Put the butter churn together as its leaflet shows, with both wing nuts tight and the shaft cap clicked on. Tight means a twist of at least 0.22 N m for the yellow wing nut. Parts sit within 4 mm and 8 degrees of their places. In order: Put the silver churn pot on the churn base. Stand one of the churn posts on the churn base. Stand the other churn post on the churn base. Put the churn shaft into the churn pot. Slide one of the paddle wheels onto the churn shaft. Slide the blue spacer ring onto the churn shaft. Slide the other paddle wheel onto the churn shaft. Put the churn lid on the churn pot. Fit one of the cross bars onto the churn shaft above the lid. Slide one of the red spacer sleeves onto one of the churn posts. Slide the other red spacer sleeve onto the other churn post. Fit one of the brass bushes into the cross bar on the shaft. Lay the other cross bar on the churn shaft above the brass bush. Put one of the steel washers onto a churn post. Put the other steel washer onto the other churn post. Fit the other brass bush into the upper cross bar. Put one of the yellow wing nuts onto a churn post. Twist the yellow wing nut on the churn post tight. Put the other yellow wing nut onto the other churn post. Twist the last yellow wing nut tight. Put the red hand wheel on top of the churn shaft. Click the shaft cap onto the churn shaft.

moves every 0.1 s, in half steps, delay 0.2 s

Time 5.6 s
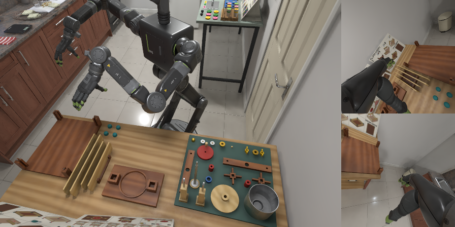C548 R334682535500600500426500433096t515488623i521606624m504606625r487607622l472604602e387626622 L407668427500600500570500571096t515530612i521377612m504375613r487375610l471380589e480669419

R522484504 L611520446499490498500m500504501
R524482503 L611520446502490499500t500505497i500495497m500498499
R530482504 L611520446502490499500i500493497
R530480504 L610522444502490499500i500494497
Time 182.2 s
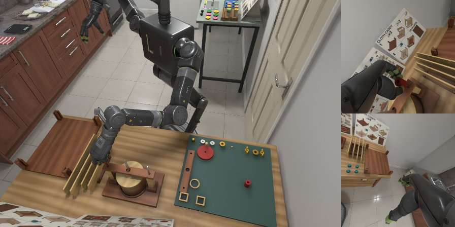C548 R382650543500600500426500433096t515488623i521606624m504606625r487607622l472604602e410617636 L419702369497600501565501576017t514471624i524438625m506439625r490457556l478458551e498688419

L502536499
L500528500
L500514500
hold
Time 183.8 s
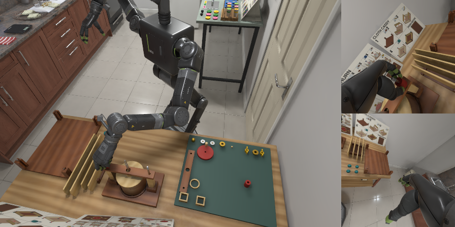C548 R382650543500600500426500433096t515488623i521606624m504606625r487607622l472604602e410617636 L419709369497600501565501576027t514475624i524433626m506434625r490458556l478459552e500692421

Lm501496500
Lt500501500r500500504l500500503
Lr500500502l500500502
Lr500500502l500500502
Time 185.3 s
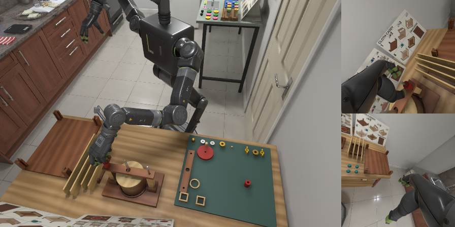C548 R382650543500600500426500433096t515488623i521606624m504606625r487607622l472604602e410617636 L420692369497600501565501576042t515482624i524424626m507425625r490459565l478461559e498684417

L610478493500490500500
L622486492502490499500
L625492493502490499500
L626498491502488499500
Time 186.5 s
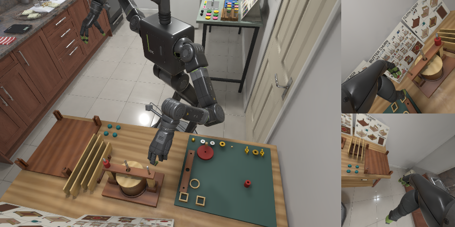C548 R382650543500600500426500433096t515488623i521606624m504606625r487607622l472604602e410617636 L486692366498600500548501588042t515482624i524424626m507425625r490459565l478461559e549694425

L613548493500490497500
L613548493500488497500
L613548493500488497500
L612550492500490497500
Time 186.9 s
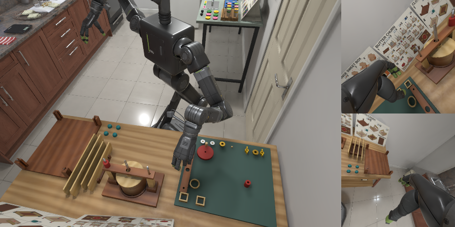C548 R382650543500600500426500433096t515488623i521606624m504606625r487607622l472604602e410617636 L508702365497600500542501591042t515482624i524424626m507425625r490459565l478461559e559700438

L610548493500490497500
L612548492500490497500
L613548493500490497500
L613548493500490497500
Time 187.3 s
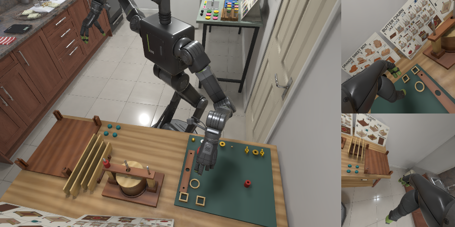C548 R382650543500600500426500433096t515488623i521606624m504606625r487607622l472604602e410617636 L534712364498600500534501594042t515482624i524424626m507425625r490459565l478461559e565704448

L611548495499488498500
L610548493499488498500
L610548493499490498500
L612548492500490497500
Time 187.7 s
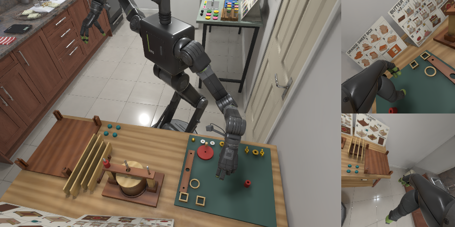C548 R382650543500600500426500433096t515488623i521606624m504606625r487607622l472604602e410617636 L553721363499600500528501596042t515482624i524424626m507425625r490459565l478461559e569705455

L609548494500490497500
L603546493500490497500
L580544495499492498500
L551540496
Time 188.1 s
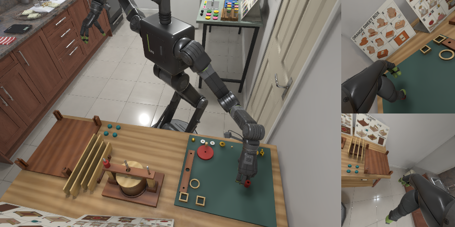C548 R382650543500600500426500433096t515488623i521606624m504606625r487607622l472604602e410617636 L578732361499600500521500598042t515482624i524424626m507425625r490459565l478461559e572704457

L523532498
L507516500500498500500
hold
hold
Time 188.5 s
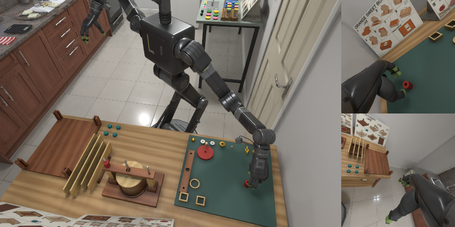C548 R382650543500600500426500433096t515488623i521606624m504606625r487607622l472604602e410617636 L585738361499600500519500598042t515482624i524424626m507425625r490459565l478461559e572703457

hold
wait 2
L494496499
hold
L494496499
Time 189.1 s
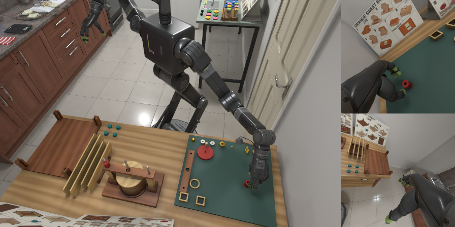C548 R382650543500600500426500433096t515488623i521606624m504606625r487607622l472604602e410617636 L585738361499600500518500598042t515482624i524424626m507425625r490459565l478461559e572704457

hold
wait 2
L497512500500500497500
L497526500
L496540501
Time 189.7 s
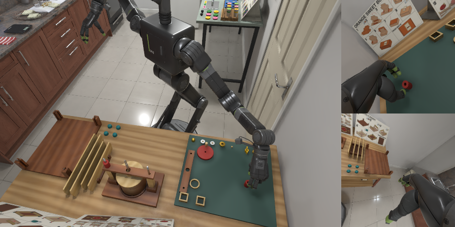C548 R382650543500600500426500433096t515488623i521606624m504606625r487607622l472604602e410617636 L585738361499600500518500598042t515482624i524424626m507425625r490459565l478461559e572704457

L497544500
L497540500
L498532501
hold
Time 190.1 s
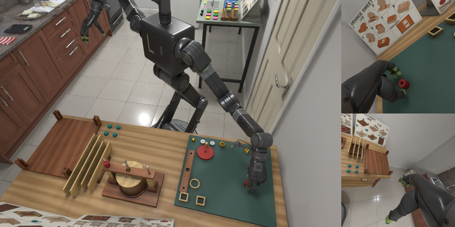C548 R382650543500600500426500433096t515488623i521606624m504606625r487607622l472604602e410617636 L585747361500600500518500598042t515482624i524424626m507425625r490459565l478461559e570705457

L497506500
hold
L497498500
hold
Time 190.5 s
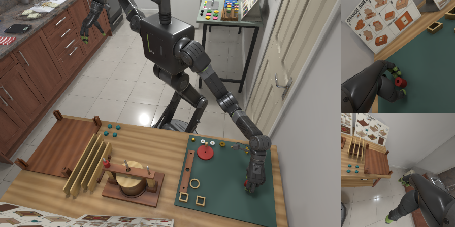C548 R382650543500600500426500433096t515488623i521606624m504606625r487607622l472604602e410617636 L584750361500600500518500598042t515482624i524424626m507425625r490459565l478461559e569706458

Lt500494500i500507499m500505500
Lt500489500i500512500m500511500
Lt500488500i500513500m500512500
Lt500489500i500512500m500512500
Lt500496500i500507500m500505500
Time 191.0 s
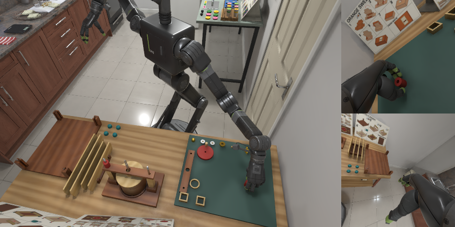C548 R382650543500600500426500433096t515488623i521606624m504606625r487607622l472604602e410617636 L584749361500600500518500598021t515472625i524436626m507436625r490459565l478461559e569706458

Lt501498499i499502499m500500499
Lt501492497i499504498m499502498r500500499l501500499
Lt502486495i498506497m499504497r500500497l501500497
Lt502485496i499507498m500505498
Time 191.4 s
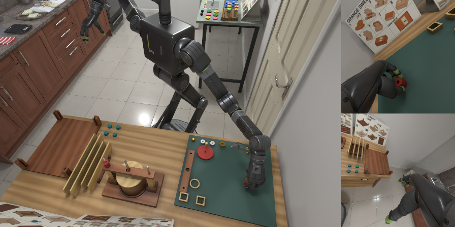C548 R382650543500600500426500433096t515488623i521606624m504606625r487607622l472604602e410617636 L584749361500600500518500598019t515472624i524437626m506437625r490459565l479461559e569706458

Li499509497m500506498r500500497
Lr500500497l500500498
Li498509497l500500498
Lr500500497l500499498
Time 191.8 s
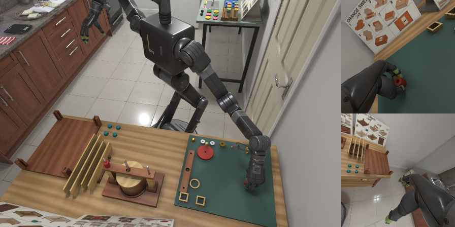C548 R382650543500600500426500433096t515488623i521606624m504606625r487607622l472604602e410617636 L584750361500600500518500598017t515470624i525438625m506438625r490459561l479460556e569706458

L497494500
L497478500r500499497l500499498
L494460499
L482446498
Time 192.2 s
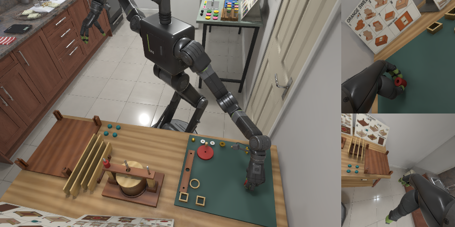C548 R382650543500600500426500433096t515488623i521606624m504606625r487607622l472604602e410617636 L584748361500600500518500598018t515470624i524437625m506438625r490459559l479459554e569706458

L464442501500502500500r500499498l500499498
L436440499500504500500
L413444498500506500500
L397446497500508500500
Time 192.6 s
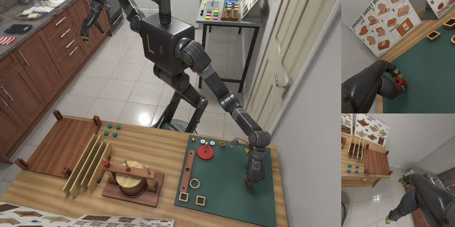C548 R382650543500600500426500433096t515488623i521606624m504606625r487607622l472604602e410617636 L576736361501600500520500598018t515470624i524437625m506438625r490458556l478458551e570705458

L393444498500508500500
L393444498500506500500
L391444499501506502500
L393446498501508502500
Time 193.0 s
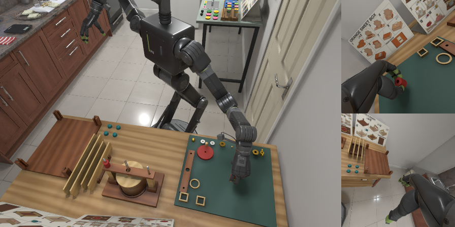C548 R382650543500600500426500433096t515488623i521606624m504606625r487607622l472604602e410617636 L556726360501600499524501597018t515470624i524437625m506438625r490458556l478458551e568706455

L393444498501508502500
L394444496500508500500
L393446498500506500500e471490452
L393444498500506500500
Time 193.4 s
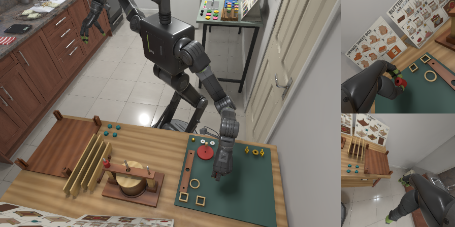C548 R382650543500600500426500433096t515488623i521606624m504606625r487607622l472604602e410617636 L537717360501600500529500596018t515470624i524437625m506438625r490458556l478458551e564705448

L393446498501506502500
L393444498501508502500
L393444498500508500500
L393444498500508500500
